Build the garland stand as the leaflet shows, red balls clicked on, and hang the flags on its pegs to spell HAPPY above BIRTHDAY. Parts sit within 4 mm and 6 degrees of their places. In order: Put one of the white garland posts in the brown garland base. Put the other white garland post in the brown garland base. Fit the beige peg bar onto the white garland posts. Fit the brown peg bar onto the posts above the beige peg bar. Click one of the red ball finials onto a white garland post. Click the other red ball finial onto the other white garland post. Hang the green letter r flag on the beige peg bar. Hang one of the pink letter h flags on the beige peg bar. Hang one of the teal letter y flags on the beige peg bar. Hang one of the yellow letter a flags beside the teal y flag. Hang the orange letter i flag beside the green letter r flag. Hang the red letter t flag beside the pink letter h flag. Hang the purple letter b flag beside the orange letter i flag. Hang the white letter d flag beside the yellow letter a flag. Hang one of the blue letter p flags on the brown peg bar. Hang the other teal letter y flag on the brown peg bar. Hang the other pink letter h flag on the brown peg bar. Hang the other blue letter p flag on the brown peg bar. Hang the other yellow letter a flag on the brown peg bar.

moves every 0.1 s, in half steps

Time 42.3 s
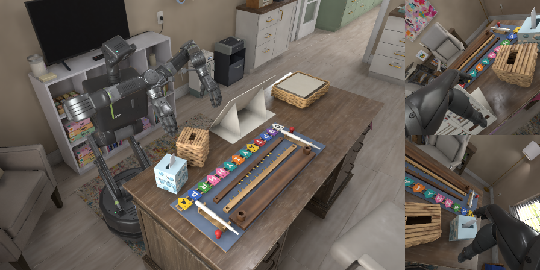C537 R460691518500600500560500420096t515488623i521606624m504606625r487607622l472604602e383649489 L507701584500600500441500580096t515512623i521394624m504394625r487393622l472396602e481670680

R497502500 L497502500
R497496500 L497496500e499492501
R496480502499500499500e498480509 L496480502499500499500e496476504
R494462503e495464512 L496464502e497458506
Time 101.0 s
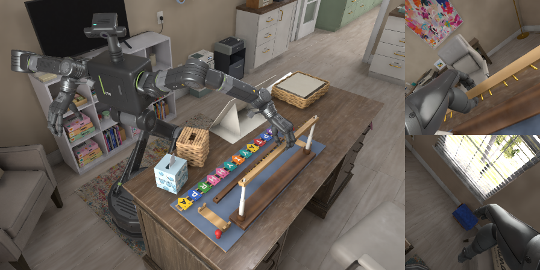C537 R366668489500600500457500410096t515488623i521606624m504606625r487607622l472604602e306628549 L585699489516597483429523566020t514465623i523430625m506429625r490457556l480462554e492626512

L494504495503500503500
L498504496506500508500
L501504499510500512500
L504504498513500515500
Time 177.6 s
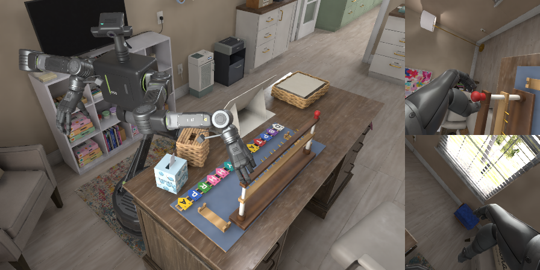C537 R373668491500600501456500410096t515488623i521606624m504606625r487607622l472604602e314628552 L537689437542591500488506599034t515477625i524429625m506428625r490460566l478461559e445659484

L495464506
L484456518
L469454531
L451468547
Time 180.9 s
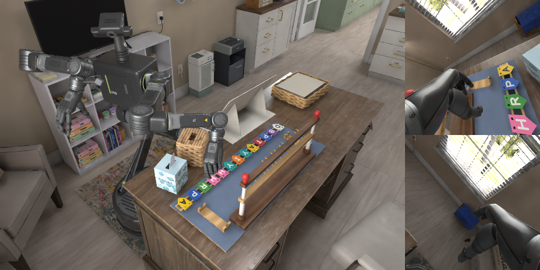C537 R373669491500600501456500410096t515488623i521606624m504606625r487607622l472604602e314628551 L508719471511599500539496592034t515487624i515421626m506456574r490460566l479461560e441661485

L473602544510538525500t500490499i501510499m500500498r500500498l500500498e568484497
L473598544511536524500t500501500i500501500m500500501r501500500l500500499e571502500
L479582535509530519500t500501500m500500501r500500501l500500501
L483566528508524515500r500500501l500500501
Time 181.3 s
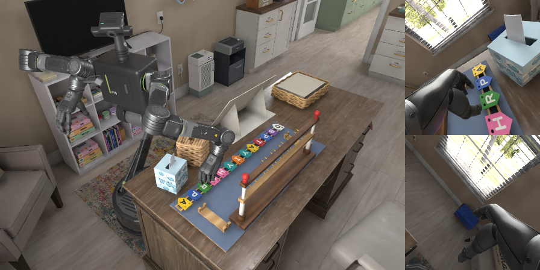C537 R373668491500600500456500410096t515488623i521606624m504606625r487607622l472604602e314628552 L503737478496600506560498580028t515483624i516425625m506457574r490460565l479461559e454662484

L487548520505518510500e531514502
L489534515502512507500e530492503
L495516509502506504500e517488502
L497504506e507492501
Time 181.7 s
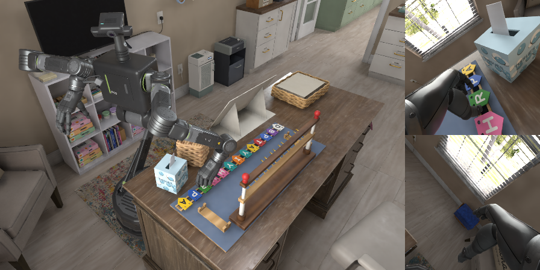C537 R373668491500600501456500410096t515488623i521606624m504606625r487607622l472604602e314628552 L500747482490599509569500572031t515485624i515422625m506456574r490460566l479461560e460664485

hold
hold
L500512500
L500524503
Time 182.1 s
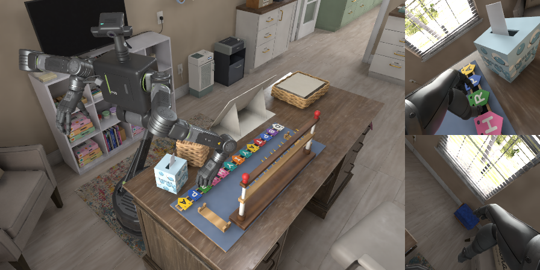C537 R373669491500600501456500410096t515488623i521606624m504606625r487607622l472604602e314628552 L500747482490599510569500572031t515485624i515422625m506456574r490460566l479461560e460664485

L500530503
L500528503
L499522501
L499516501
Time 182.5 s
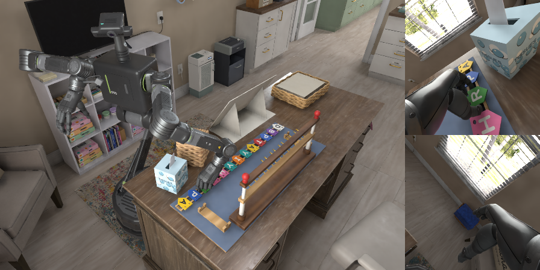C537 R373669491500600501456500410096t515488623i521606624m504606625r487607622l472604602e314628552 L500753482490599510569500572031t515485624i515422625m506456574r490460566l479461560e461667485

L500510503
hold
hold
L499500501
Lt500496500i500503500
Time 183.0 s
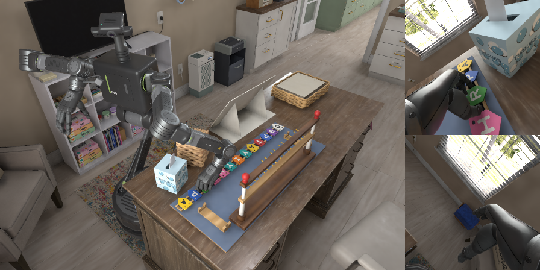C537 R373669491500600501456500410096t515488623i521606624m504606625r487607622l472604602e314628552 L500754482490599510569500572031t515485624i515422625m506456574r490460566l479461560e462668485

Lt500494500i500505500
Li500505500
Lt500498500i500503500
Lt500493499i501508499m500500498r500500498l500500499
Lt500487498i501513498m500500497r500500497l501500497
L499498501t500485497i501514497m500500497r500500497
